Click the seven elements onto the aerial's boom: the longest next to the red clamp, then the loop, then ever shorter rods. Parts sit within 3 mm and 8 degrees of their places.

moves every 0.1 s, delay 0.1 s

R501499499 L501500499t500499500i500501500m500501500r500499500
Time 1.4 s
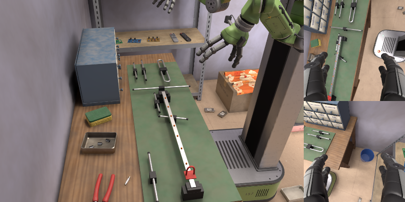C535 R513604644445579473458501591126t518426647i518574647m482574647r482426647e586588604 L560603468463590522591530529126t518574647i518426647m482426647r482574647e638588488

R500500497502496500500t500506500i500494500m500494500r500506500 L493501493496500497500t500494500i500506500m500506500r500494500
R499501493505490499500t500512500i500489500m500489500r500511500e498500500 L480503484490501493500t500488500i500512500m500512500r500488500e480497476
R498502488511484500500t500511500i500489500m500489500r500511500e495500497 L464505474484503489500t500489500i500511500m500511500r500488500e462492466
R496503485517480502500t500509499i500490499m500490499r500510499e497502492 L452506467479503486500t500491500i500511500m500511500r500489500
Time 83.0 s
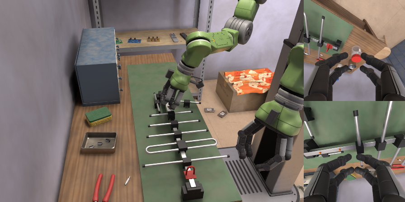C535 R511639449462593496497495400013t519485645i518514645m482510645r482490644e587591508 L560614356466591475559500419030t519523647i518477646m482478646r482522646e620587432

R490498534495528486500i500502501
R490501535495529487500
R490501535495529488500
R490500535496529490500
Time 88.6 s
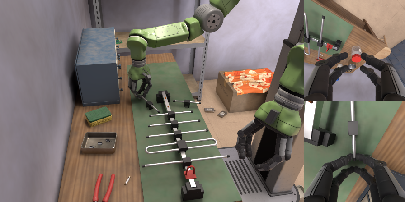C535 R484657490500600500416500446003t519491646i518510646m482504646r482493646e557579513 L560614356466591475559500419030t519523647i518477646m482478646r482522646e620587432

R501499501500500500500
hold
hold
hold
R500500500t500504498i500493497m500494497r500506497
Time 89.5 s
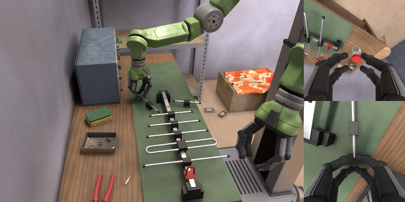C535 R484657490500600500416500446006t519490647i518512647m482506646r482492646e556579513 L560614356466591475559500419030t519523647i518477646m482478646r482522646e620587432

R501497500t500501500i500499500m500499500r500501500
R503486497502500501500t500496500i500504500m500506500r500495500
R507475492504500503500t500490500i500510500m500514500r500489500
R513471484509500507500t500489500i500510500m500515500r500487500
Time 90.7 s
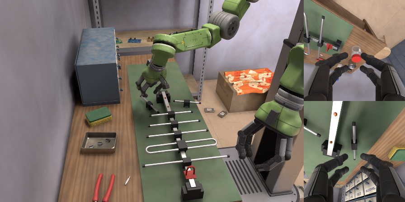C535 R495641473477591535416499446029t519478647i518523647m482523646r482478646e569582500 L560614356466591475559500419030t519523647i518477646m482478646r482522646e620587432

R501502501
hold
R501500501500500500500
hold
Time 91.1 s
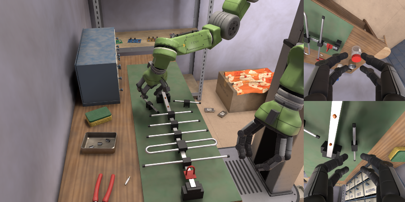C535 R495642473477590536416500445029t519478647i518523647m482523646r482478646e569582500 L560614356466591475559500419030t519523647i518477646m482478646r482522646e620587432

hold
hold
R499510503500501500500
R497520505
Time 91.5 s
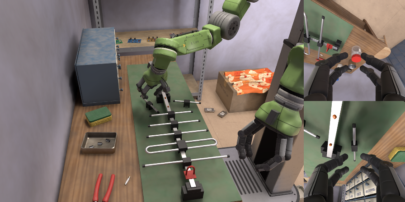C535 R495643473476590536416500446029t519478647i518523647m482523646r482478646e569582499 L560614356466591475559500419030t519523647i518477646m482478646r482522646e620587432

R497525506
R497522505
R498517504
R500511503
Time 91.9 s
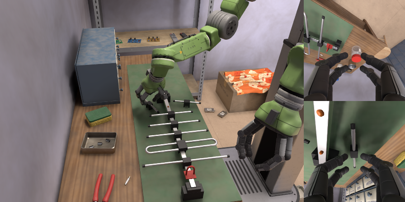C535 R493653475477590537416500446029t519478647i518523647m482523646r482478646e568581499 L560614356466591475559500419030t519523647i518477646m482478646r482522646e620587432

R501505502
hold
hold
R500499501t500503500i500497500m500498500r500502500
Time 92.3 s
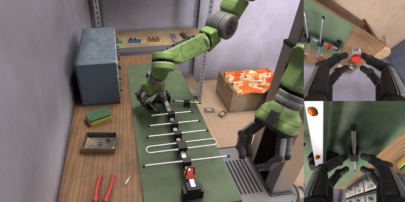C535 R493655475477590536416500446029t519478647i518523647m482523646r482478646e567581499 L560614356466591475559500419030t519523647i518477646m482478646r482522646e620587432

Rt500505500i500495500m500496500r500504500
Rt500505500i500495500m500496500
Rt500505500i500494500m500496500r500504500
Rt500505500i500494500m500496500r500504500
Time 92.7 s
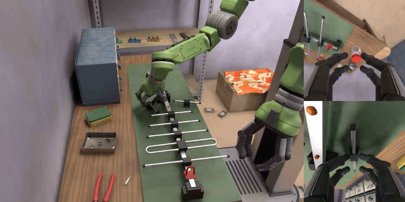C535 R493655475477590536416500446020t519482647i518518647m482520646r482481646e567581499 L560614356466591475559500419030t519523647i518477646m482478646r482522646e620587432

Rt500501500i500498500m500496500r500504500
Ri500500499m500496500r500504500
Rt500500499m500496500r500504500
Rm500495500r500504500
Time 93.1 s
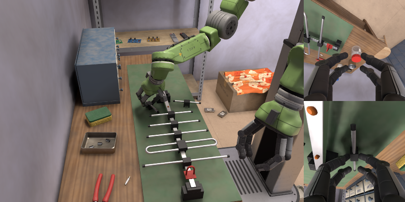C535 R493655475477590536416500446018t519483647i518517647m482515646r482486646e567581499 L560614356466591475559500419030t519523647i518477646m482478646r482522646e620587432

Rm500495500r500504500
Rm500495500r500504500
Rm500495500r500504500
Rm500495500r500504500
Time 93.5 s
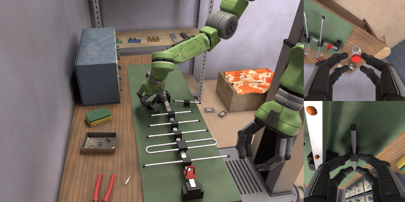C535 R493655475477590536416500446019t519483647i518518647m482509647r482490646e567581499 L560614356466591475559500419030t519523647i518477646m482478646r482522646e620587432

Rm500495500r500504500
Ri500498500m500499500r500501500
Rt500516493i500477490m500478487r500522488
Rt500531483i500458473m500461469r500539470
Rt500539473i500449458m500453453r500547454
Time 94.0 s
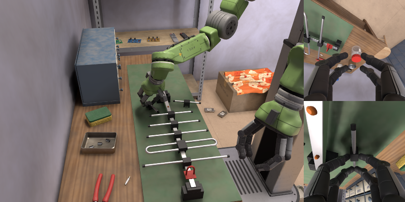C535 R493655475477590536416500446016t519484646i518516646m482505646r482494646e567581499 L560614356466591475559500419030t519523647i518477646m482478646r482522646e620587432

Rt500537474i500450459m500454455r500546455
Rm500454456r500546457
Rt499536475
Rt499536476
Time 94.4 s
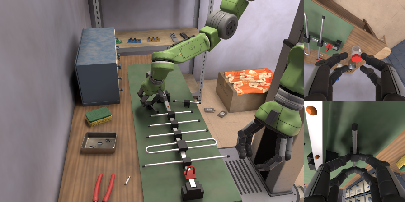C535 R493655475477590536416500446013t519487645i518515645m482504645r482495644e567581499 L560614356466591475559500419030t519523647i518477646m482478646r482522646e620587432

hold
R501497501
R502485500500499500500
R503471499500495500500
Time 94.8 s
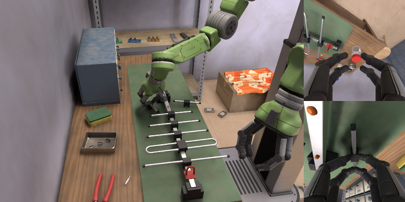C535 R493655475477590536416500446013t518487645i518515645m482504645r482495644e567581499 L560614356466591475559500419030t519523647i518477646m482478646r482522646e620587432

R508462494500487500500
R515462490500478500500
R519471487500472500500
R520483486500469500500
